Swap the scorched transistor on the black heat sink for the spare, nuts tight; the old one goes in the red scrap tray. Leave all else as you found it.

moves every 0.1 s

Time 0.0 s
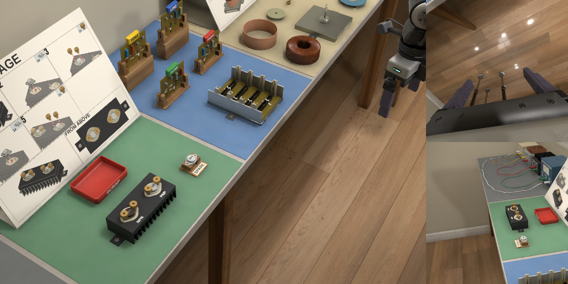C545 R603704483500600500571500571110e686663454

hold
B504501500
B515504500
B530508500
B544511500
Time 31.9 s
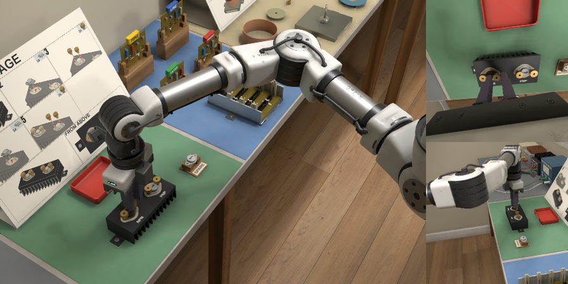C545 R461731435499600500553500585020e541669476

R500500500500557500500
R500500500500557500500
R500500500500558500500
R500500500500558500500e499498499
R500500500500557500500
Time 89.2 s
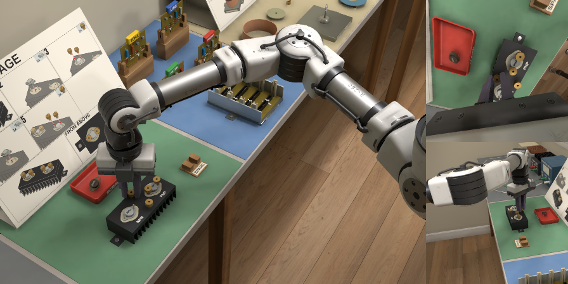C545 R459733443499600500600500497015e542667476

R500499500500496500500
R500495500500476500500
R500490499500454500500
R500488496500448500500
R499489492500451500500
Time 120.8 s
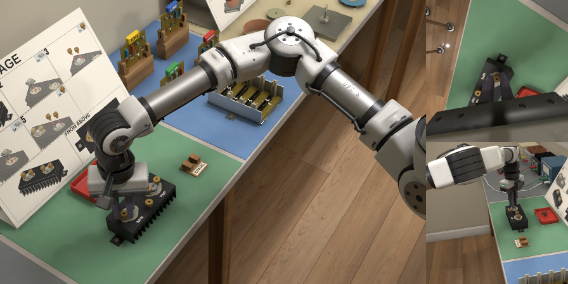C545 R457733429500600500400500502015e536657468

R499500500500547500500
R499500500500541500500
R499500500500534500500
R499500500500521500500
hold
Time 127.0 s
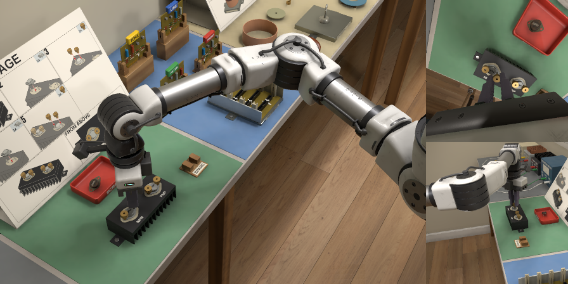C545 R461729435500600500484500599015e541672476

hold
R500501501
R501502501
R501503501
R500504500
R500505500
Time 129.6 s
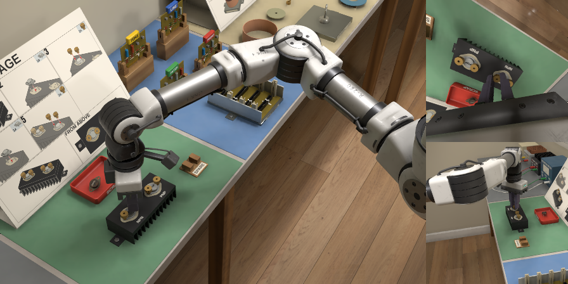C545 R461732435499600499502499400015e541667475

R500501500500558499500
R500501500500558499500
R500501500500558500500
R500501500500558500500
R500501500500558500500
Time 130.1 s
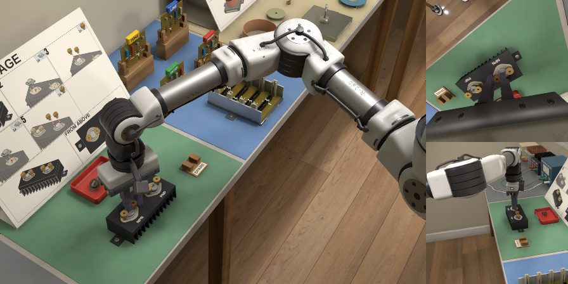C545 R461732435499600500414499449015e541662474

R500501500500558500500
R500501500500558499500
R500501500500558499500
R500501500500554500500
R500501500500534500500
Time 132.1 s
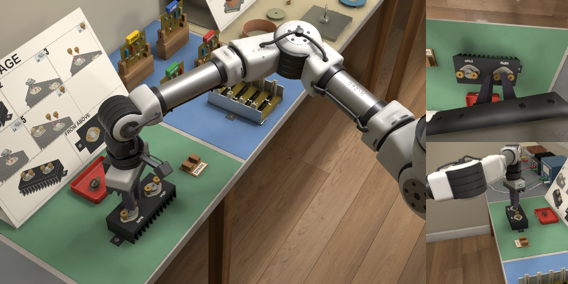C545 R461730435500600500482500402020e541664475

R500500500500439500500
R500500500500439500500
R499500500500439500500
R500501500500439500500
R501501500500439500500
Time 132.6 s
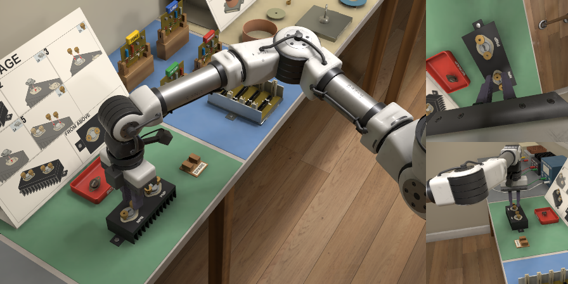C545 R461731435500600500580500441020e541668475

R500500500500439500500
R500499500500439500500
R500500500500439500500
R500501500500439500500
R500500500500439500500
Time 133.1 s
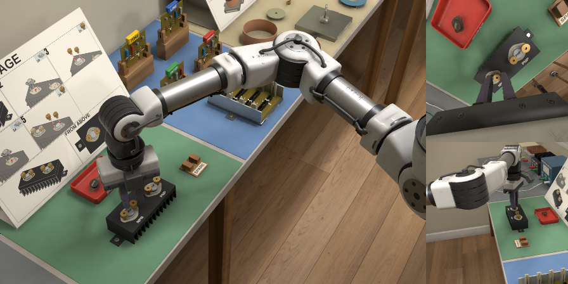C545 R461731435499600500589501546020e541670476

R500500500500439500500
R500500500500439500500
R500500500500440500500
R500501500500442500500
R500504500500455500500
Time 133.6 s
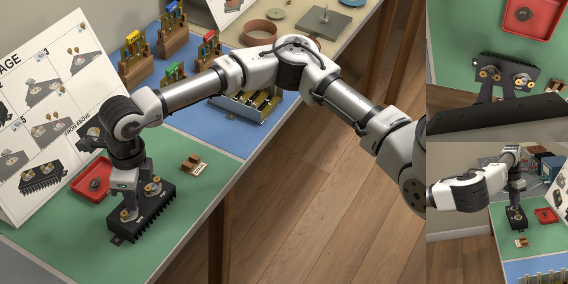C545 R461731435499600499502501600020e541673476

R500506500500471500500
R500505500500486500500
R500502500500495500480
hold
hold
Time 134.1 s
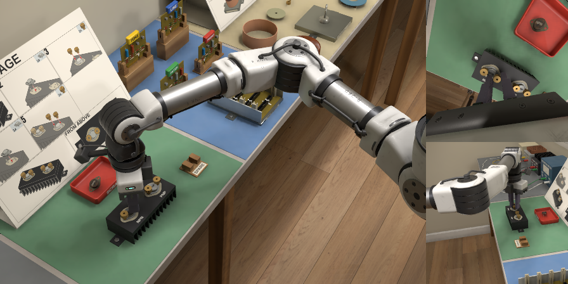C545 R461733435499600499483501599018e541674476

hold
hold
hold
R500500500500504500500
R500500500500524500500e500501500
R500500500500545500500
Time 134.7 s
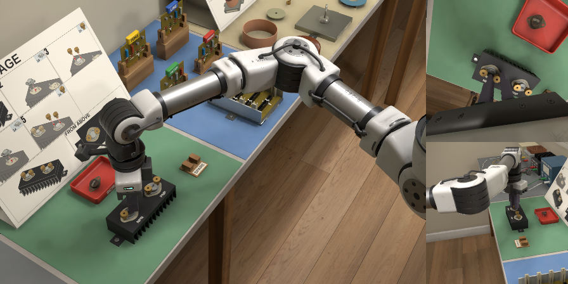C545 R461733435499600499497501600015e541674476

R500500500500555500500
R500500500500557500500
R500500500500558499500
R500500500500558499500
R500500500500558500500e500499500
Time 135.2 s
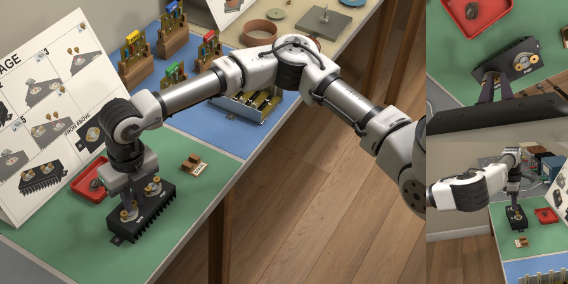C545 R461733435500600499585500553015e541672476

R500500500500558500500
R500500500500558500500
R500500500500558500500
R500500500500558500500
R500500500500558500500
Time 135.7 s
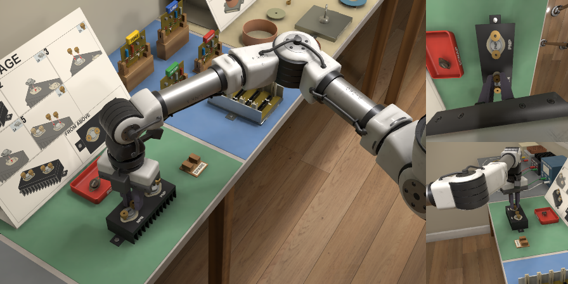C545 R461733435499600499588500453015e541670476

R500500500500558500500
R500500500500558500500
R500500500500558499500
R500500500500558499500e499498499
R500500500500558500500
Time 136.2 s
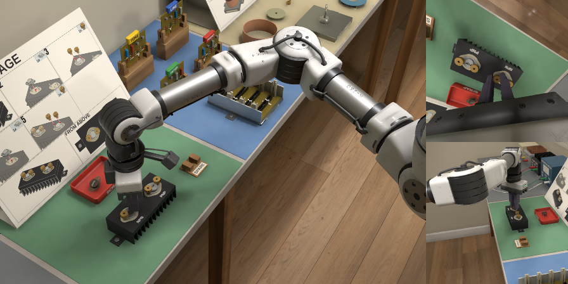C545 R461733435500600500502500400015e541668475

R500500500500558500500
R500500500500558500500
R500500500500558500500
R500500500500558500500
R500500500500558500500
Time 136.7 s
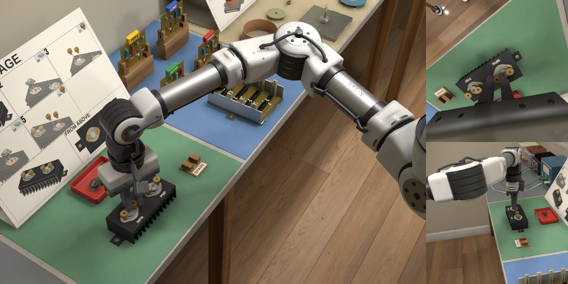C545 R461733435499600500414499449015e541664475

R500500500500558500500
R500500500500558500500
R500500500500558500500
R500500500500554500500
R500500500500534500500
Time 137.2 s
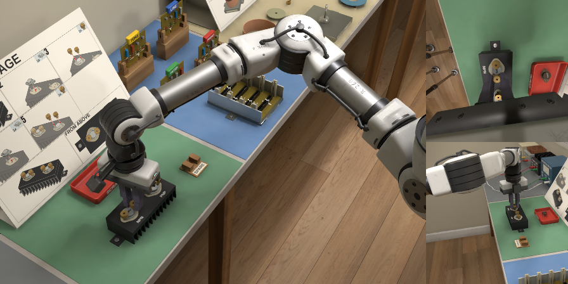C545 R461733435499600500413499549015e541660473

R500500500500513500500
hold
hold
R500500500500500500510
R500500500500500500506
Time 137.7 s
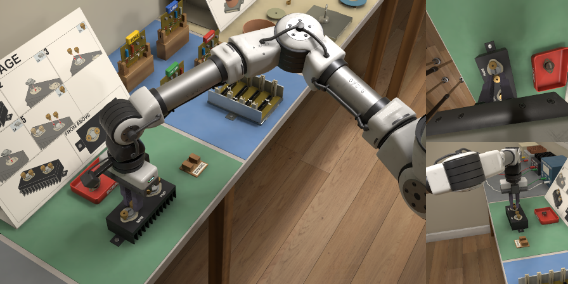C545 R461733435499600500419500559017e541659473

hold
hold
hold
hold
R500499500500496500500
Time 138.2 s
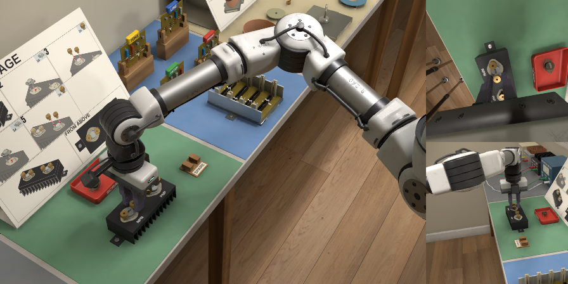C545 R461733435499600500419500558021e541659473

R500497500500475500500
R500496500500453500500
R500496500500441500500
R500496501500439500500
R500497501500439500500
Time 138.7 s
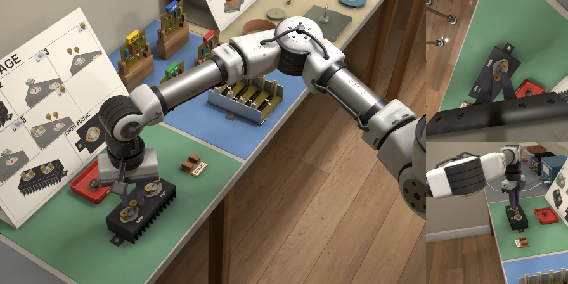C545 R461731435499600500404499472021e541662474

R500499500500439500500
R500501500500439500500
R499500500500439500500
R500500500500439500500
R500500499500439500500
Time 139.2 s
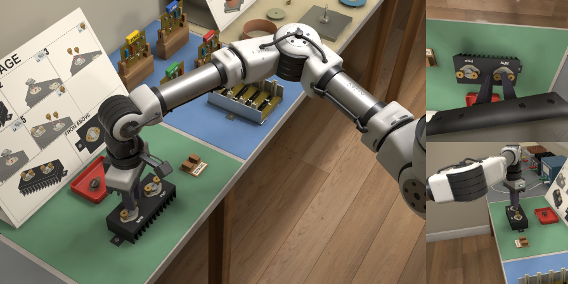C545 R461731435500600499482499402021e541666475

R500500500500439501500
R500500500500439500500
R501500500500439500500
R500500500500439500500
R500500500500439500500
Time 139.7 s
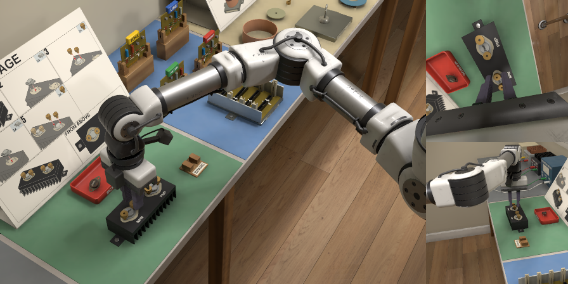C545 R461731435500600500581500441021e541669476

R500500500500440500500
R500500500500440500500
R500500500500439500500
R500500500500439500500
R500500500500439500500
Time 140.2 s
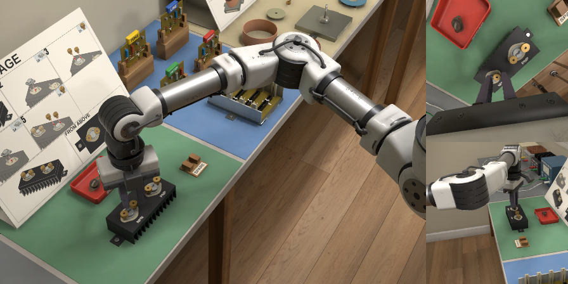C545 R461730435500600500589500545021e541671476

R500500500500439500500
R500501500500439500500
R500501500500439500500e499507500
R500501500500441500500
R500503500500455500500
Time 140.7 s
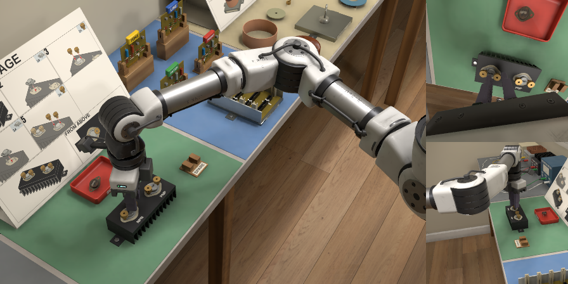C545 R461731435499600500502500600021e541674476

R500506501500471500500
R500506500500486500500
R500503500500495500480
hold
hold
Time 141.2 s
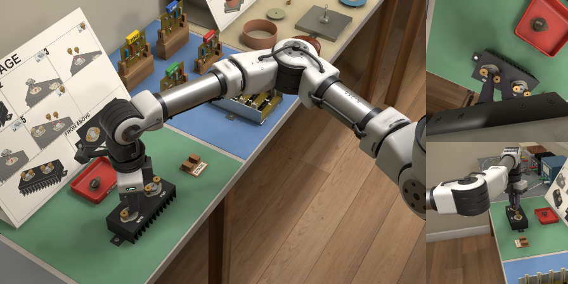C545 R461733435499600500483500599015e541675476

hold
R500500500500505500500
R500499500500524500500
R500500500500545500500
R500500500500555500500
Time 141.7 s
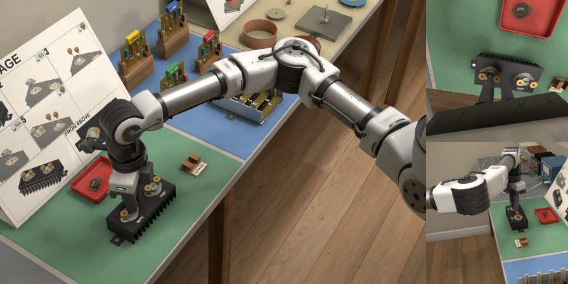C545 R461733435499600500527500596015e541674476

R500500500500557500500
R500500500500558500500
R500500501500558500500e500499500
R500500501500558500500
R500500501500558500500
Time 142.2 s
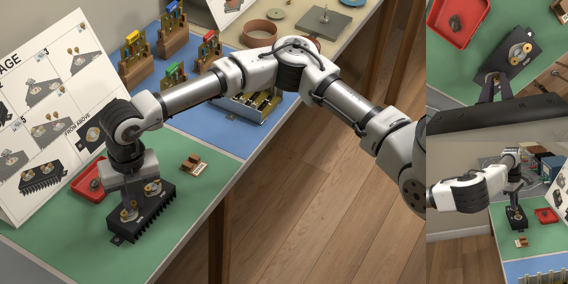C545 R461733435499600500597501524015e541673476

R500500500500558500500
R500499500500558500500
R500500501500558500500
R500500501500558500500
R500500501500558500500e500499500
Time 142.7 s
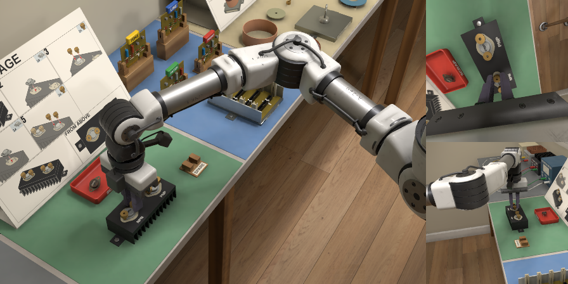C545 R461733435499600500569500428015e541671476

R500499501500558500500
R500499500500558500500
R500499500500558500500
R500499500500558500500
R500499500500558500500
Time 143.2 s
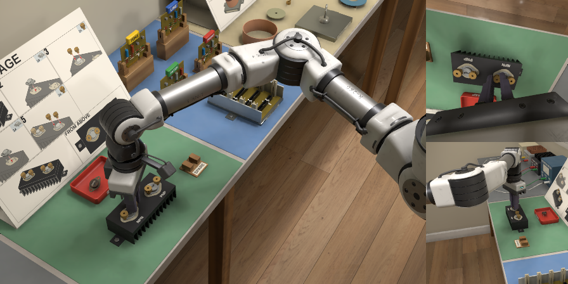C545 R461733435499600499471499404014e541669476

R500499500500558500500
R500499500500558500500
R500499500500558500500
R500499500500558499500
R500499500500558499500
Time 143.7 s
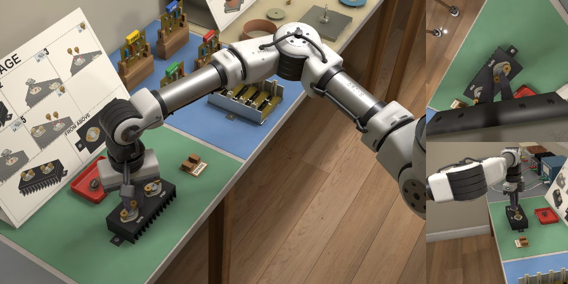C545 R461733435500600500402500479014e541665475

R500499500500558500500e500496499
R500499500500558500500
R500499500500554500500
R500499500500534500500
R500499500500513500500
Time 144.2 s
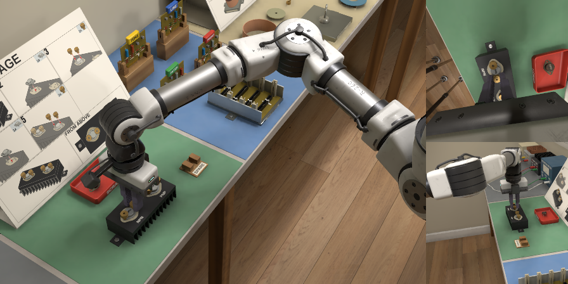C545 R461733435500600500418500558014e541662474

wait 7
R500498500500500500510
R500498500500500500506
hold
hold
hold
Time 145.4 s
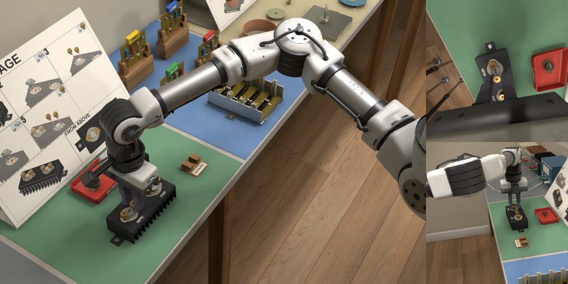C545 R461732435499600500419500558024e541662474

hold
R500500500500487500500
R500497500500463500500
R501495500500446500500
R501495500500440500500
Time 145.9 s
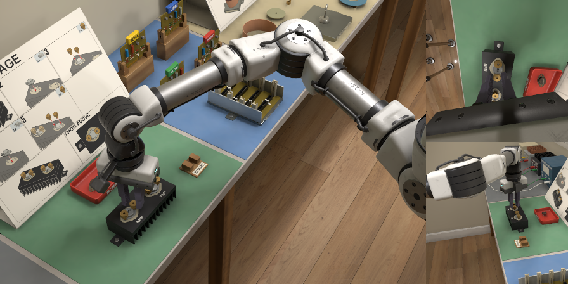C545 R461731435499600499401500517020e541663475

R500497500500439500500
R499499500500439500500
R500500500500439500500
R500500500500439500500
R500500501500439501500
